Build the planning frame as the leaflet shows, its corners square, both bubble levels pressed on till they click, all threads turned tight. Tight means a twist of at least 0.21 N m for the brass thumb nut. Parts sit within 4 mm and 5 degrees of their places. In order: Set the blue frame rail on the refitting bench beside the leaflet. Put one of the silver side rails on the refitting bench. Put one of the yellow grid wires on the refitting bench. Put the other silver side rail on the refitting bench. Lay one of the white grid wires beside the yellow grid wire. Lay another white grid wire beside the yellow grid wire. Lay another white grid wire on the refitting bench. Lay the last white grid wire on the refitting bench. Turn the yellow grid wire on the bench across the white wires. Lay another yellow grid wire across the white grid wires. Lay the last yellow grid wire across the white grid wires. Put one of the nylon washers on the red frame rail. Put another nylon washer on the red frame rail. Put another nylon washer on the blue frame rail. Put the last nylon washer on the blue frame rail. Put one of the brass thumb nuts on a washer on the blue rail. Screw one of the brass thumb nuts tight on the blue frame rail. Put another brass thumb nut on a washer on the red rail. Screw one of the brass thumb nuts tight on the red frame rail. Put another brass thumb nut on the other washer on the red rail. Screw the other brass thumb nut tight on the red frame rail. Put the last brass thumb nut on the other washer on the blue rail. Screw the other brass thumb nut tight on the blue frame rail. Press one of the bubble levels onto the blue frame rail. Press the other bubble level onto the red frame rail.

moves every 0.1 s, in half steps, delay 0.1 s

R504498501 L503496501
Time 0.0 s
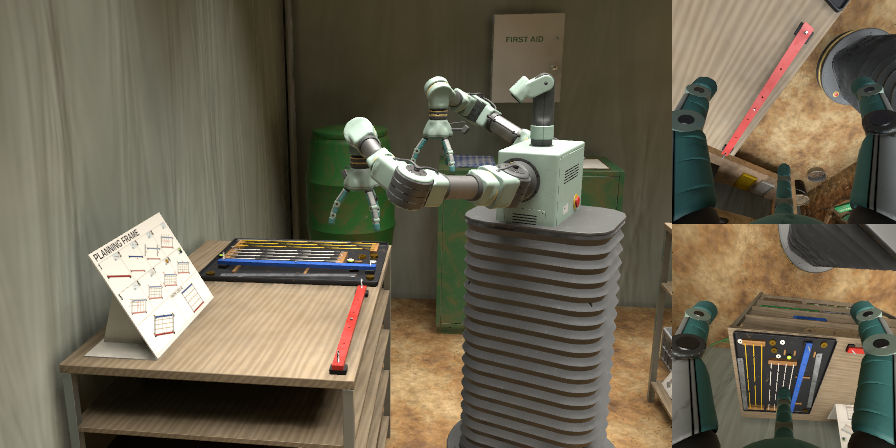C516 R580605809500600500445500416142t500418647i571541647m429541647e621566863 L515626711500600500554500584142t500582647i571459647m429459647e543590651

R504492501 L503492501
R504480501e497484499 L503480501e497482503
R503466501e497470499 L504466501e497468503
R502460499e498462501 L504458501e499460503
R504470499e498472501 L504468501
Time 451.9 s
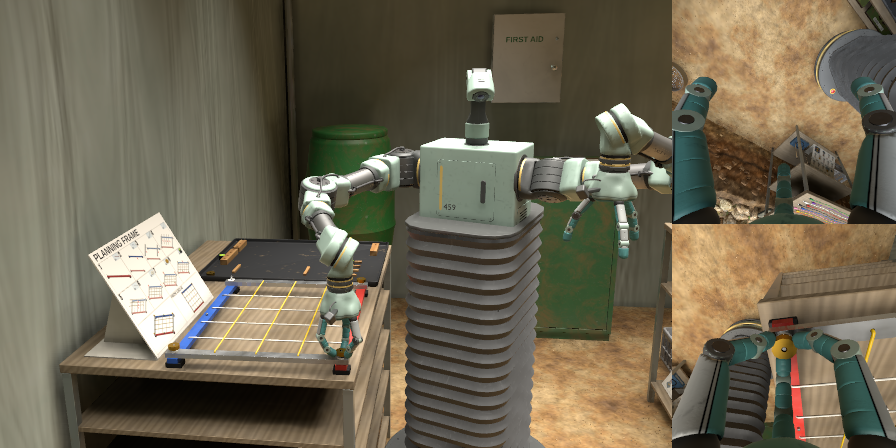C516 R499677613500600500437500578021t500481646i516509645m484509646e486602681 L640609596500600500414500550142t500582647i571459647m429459647e697579626

R497496503500662500500
R497496505500662500500e501524504
R497496505500662500500
R497496505501662502500
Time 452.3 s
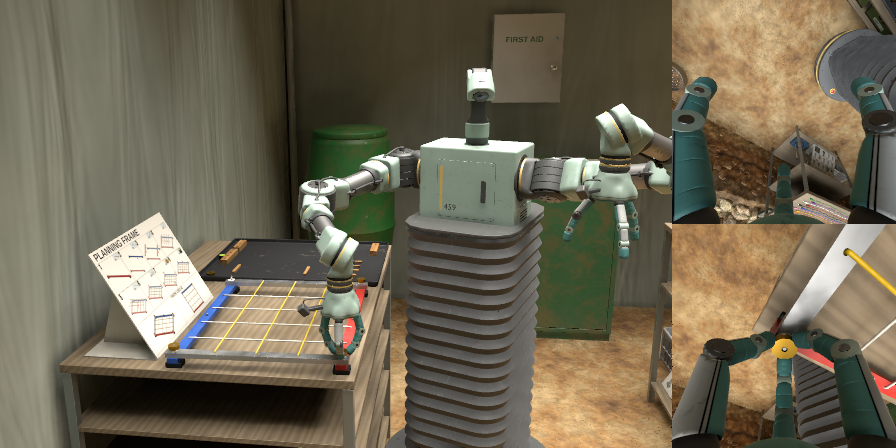C516 R499677613501600500522500597021t500481646i516509646m484509646e486604682 L640610596500600500414500550142t500582647i571459647m429459647e697579626

R497496505501662502500
R500496506500662500500
R500496506500662500500
R500496506500660500500
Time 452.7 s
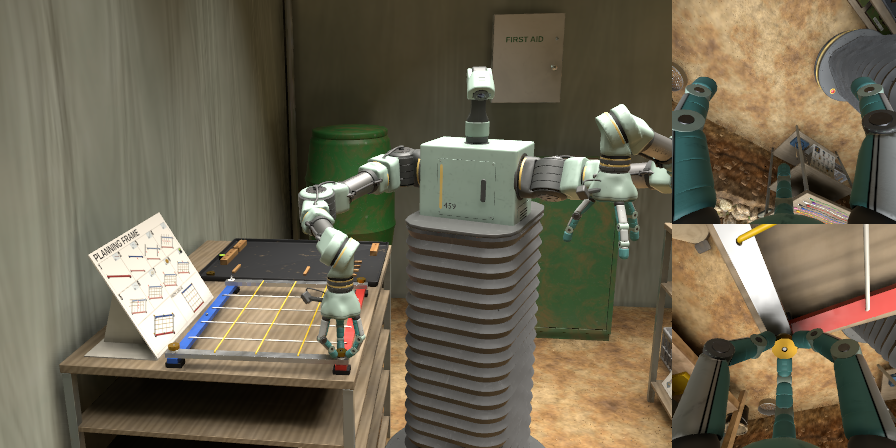C516 R499677613500600500590500543021t500481646i516509646m484510646e486608682 L640610596500600500414500550142t500582647i571459647m429459647e697579626

R502496506500660500500
R502496506500660500500
R501496504500662500500e512534498
R503496503499662498500
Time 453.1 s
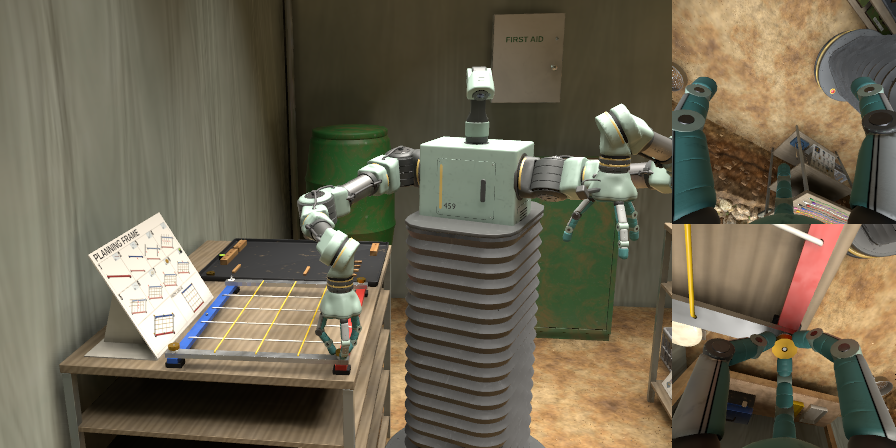C516 R499677613500600500590500457021t500481646i517509646m485510646e486611683 L640610596500600500414500550142t500582647i571459647m429459647e697579626

R503496503499662498500
R503496503500660500500
R503496501500652500500
R503496501500610500500
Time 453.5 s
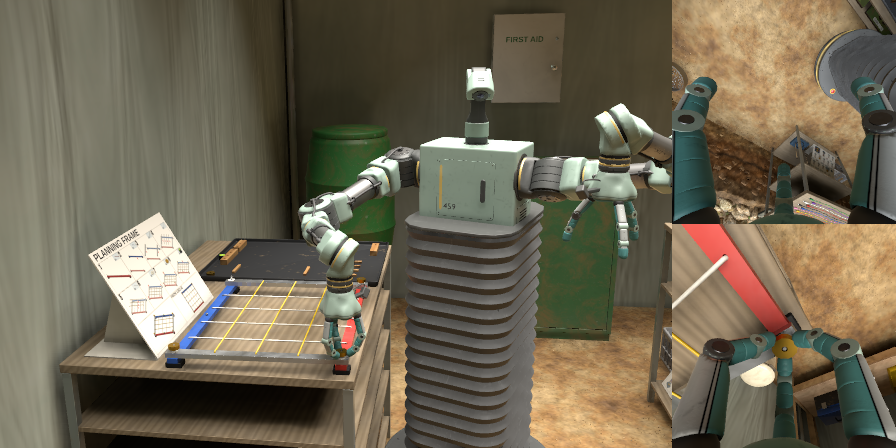C516 R499677614500600500523500403021t500481646i517509646m485510646e487616684 L640609596500600500414500550142t500582647i571459647m429459647e697579626

R503496501500562500500i483491490m516491491
R503496501500524500500
hold
hold
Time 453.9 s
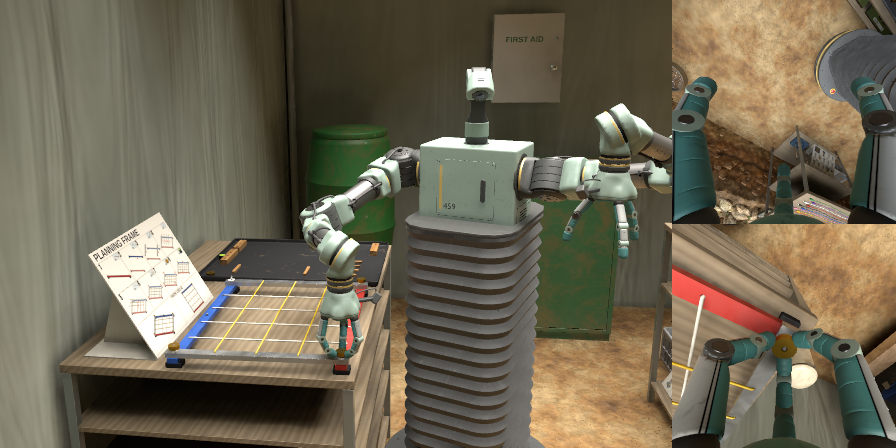C516 R499677614500600501485500401021t500481646i516509645m484509646e488619683 L640610596500600500414500550142t500582647i571459647m429459647e697579626

hold
R501494502t500507497i491495496m509496496
Rt500499500i500499500m501500500
R501492502t500499500i501501500m499501500
R499492503498490501500t500498500i502501500m498501500
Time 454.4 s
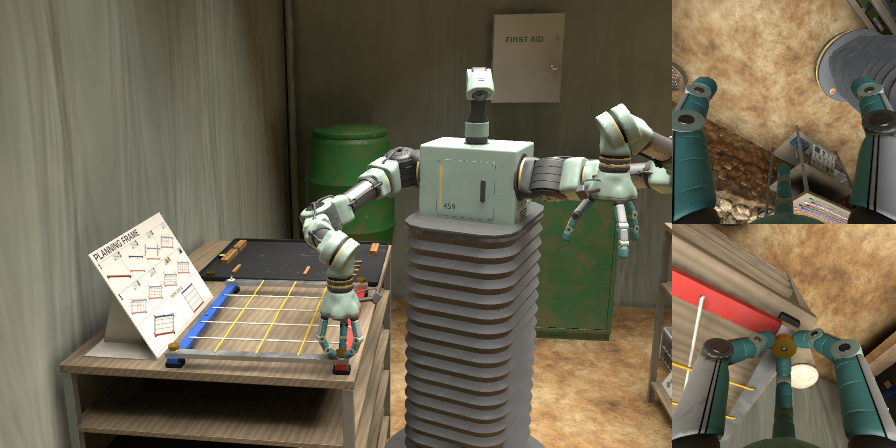C516 R499677613500600501485501401024t500479646i517510646m483509646e488619683 L640610596500600500414500550142t500582647i571459647m429459647e697579626

R499494503498452501500t500497500i503502500m497502500
R499496504500408500500i503502500
R499498504500374500500m497502500
R497496503500358500500t500498500i502501500
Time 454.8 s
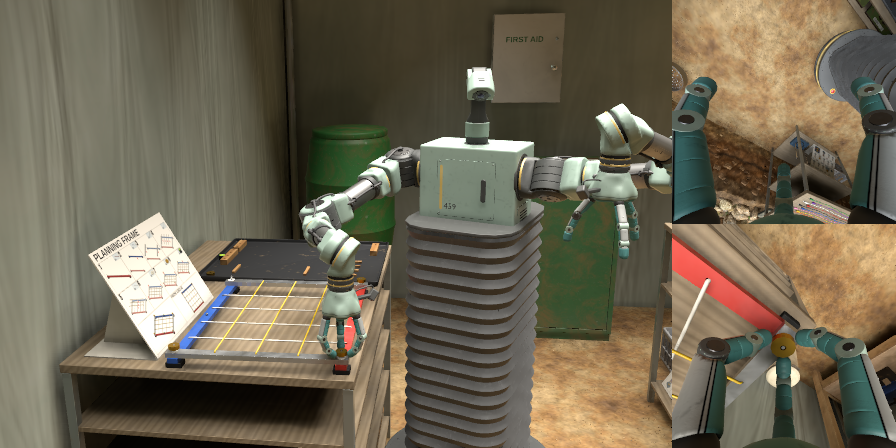C516 R499677613500600500514500401030t500476646i520511646m480511646e487617683 L640610596500600500414500550142t500582647i571459647m429459647e697579626

R499498503500352500500t500498500i502501500m498502500
R499496503500350500500
R499498504500350500500t500499500m499501500
R499496504500352500500
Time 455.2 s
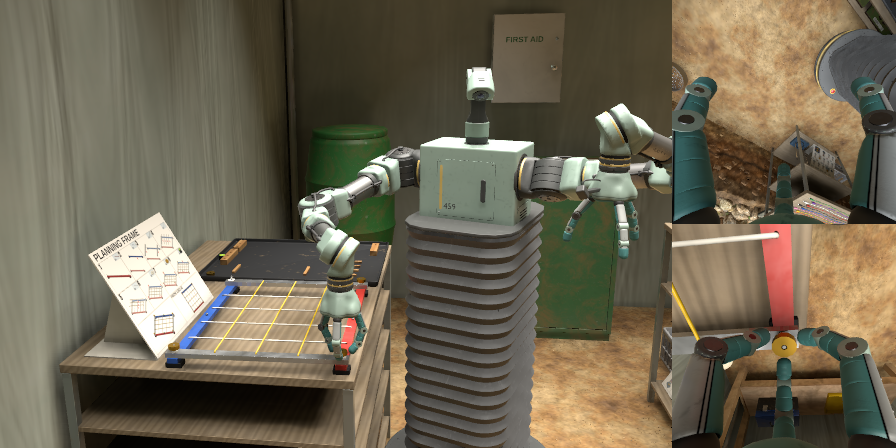C516 R499677613500600500582500442035t500474646i522513646m478513646e486613683 L640610596500600500414500550142t500582647i571459647m429459647e697579626

R499498504500352500500
R501498502500350500500
R501498502500350500500
R501498502500350500500
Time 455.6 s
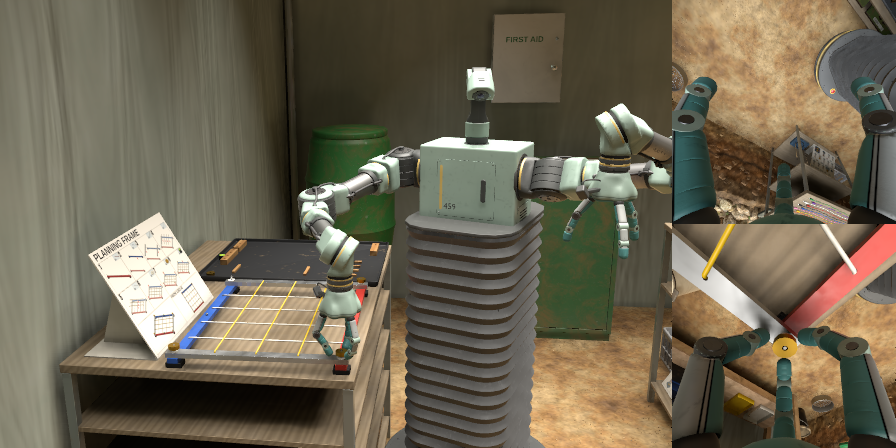C516 R499677613500600500598500521036t500474646i522513646m478513646e485609683 L640610596500600500414500550142t500582647i571459647m429459647e697579626

R499496504500350500500
R499498504500350500500
R499498504500350500500e505490496
R501498504500352500500
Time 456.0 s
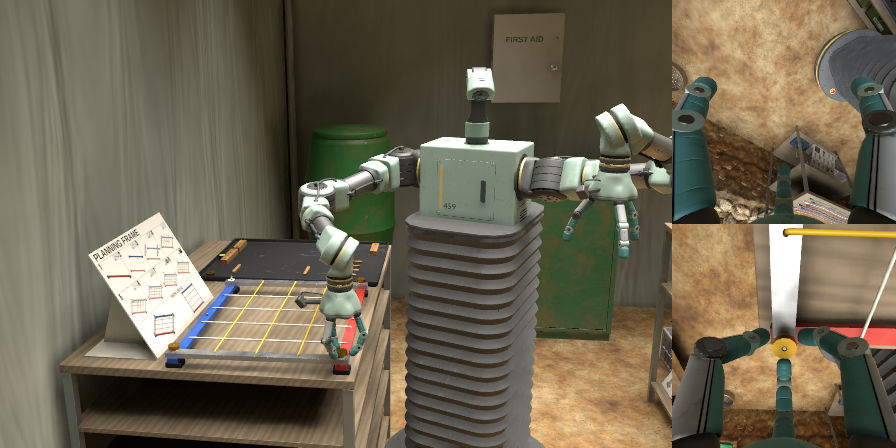C516 R499677613500600500550500587036t500474646i522513646m477513646e486605682 L640610596500600500414500550142t500582647i571459647m429459647e697579626

R501498504500352500500
R501498504500352500500
R499498503500350500500
R499498503500350500500
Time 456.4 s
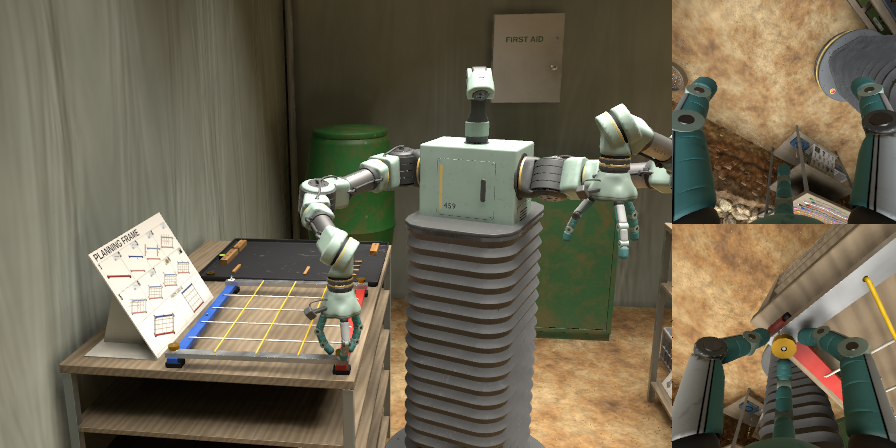C516 R499677613500600500470500596036t500474646i522513646m477513646e486603682 L640610596500600500414500550142t500582647i571459647m429459647e697579626

R499498503500350500500
R499496504499350498500
R499496504499350498500
R499498504500350500500t500503500i498499500m503498500
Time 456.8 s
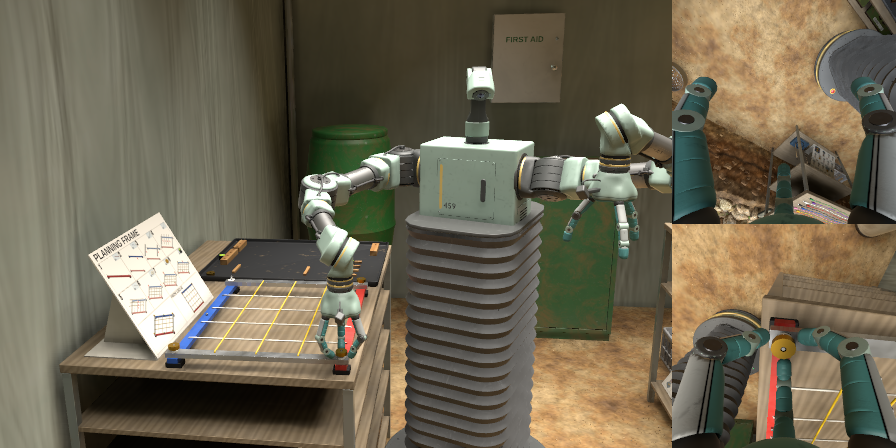C516 R499677613500600500409500542036t500474646i522513646m477513646e486600681 L640610596500600500414500550142t500582647i571459647m429459647e697579626

R499498503500352500500t500511500i491495500m509494500
R499498503500352500500t500506498i493496498m508495497
R501496502500352500500t500501500i499500500m502499500
R499498504500358500500t500506498i495496498m507497497
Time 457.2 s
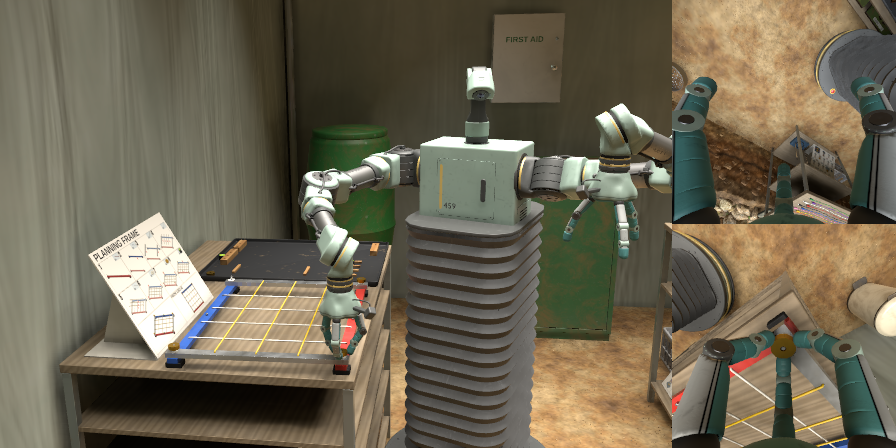C516 R499677613500600500407500462024t500479646i517510646m483509646e487598680 L640610596500600500414500550142t500582647i571459647m429459647e697579626

R501498504500396500500t500518493i482488490m519490490
R499498504500448500500t500527485i471483479m531483478
R499498503500522500500t500527484i468482476m532481475
R497496503500584500500
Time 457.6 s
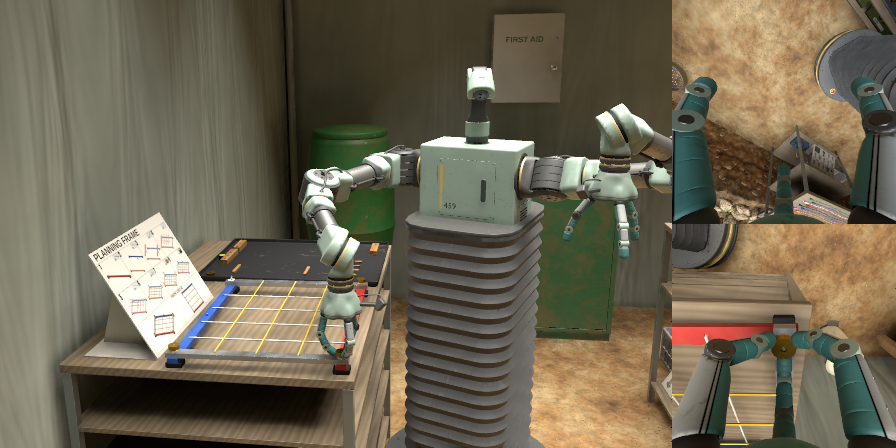C516 R500677613500600500440500420020t500482646i516508645m484510646e487597680 L640610596500600500414500550142t500582647i571459647m429459647e697579626

R497496503498626501500i469484477e500518500
R499496503498642501500i468486477
R499496503498648501500m530480476
R499496503500648500500
